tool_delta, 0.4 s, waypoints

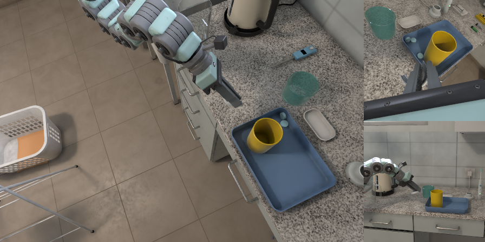R 107 563 288, 64 68 -35, -8 -40 -91, 13. Base. Camera 695, -8 92 38, 100 8 0

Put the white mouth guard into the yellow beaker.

R554556513501497448490 B500500500
